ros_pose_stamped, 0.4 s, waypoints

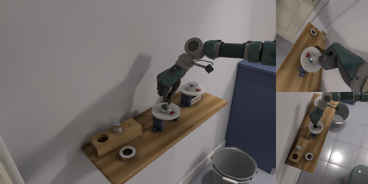R 666 -166 113, 19 7 -98, 14 99 9, 0, tips 15 40 123, 17 51 125, 6 44 68, -10 41 60, -21 40 54. Camera 153 361 573, 69 -52 -50, -63 -77 -7
pose: {position: {x: 0.6662, y: -0.1665, z: 0.1135}, orientation: {x: 0.075, y: 0.992, z: 0.041, w: 0.091}}
gripper: {position: 0.0000}
thumb: {thumb_x: 0.0154, thumb_y: 0.0398, thumb_z: 0.1230}
index: {index_x: 0.0171, index_y: 0.0508, index_z: 0.1250}
middle: {middle_x: 0.0064, middle_y: 0.0440, middle_z: 0.0676}
ring: {ring_x: -0.0101, ring_y: 0.0413, ring_z: 0.0599}
little: {little_x: -0.0212, little_y: 0.0400, little_z: 0.0544}

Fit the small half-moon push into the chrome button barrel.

pose: {position: {x: 0.6659, y: -0.1693, z: 0.1020}, orientation: {x: 0.075, y: 0.992, z: 0.041, w: 0.090}}
thumb: {thumb_x: 0.0159, thumb_y: 0.0428, thumb_z: 0.1230}
index: {index_x: 0.0178, index_y: 0.0446, index_z: 0.1234}
middle: {middle_x: 0.0064, middle_y: 0.0440, middle_z: 0.0666}
ring: {ring_x: -0.0101, ring_y: 0.0423, ring_z: 0.0589}
little: {little_x: -0.0212, little_y: 0.0410, little_z: 0.0534}
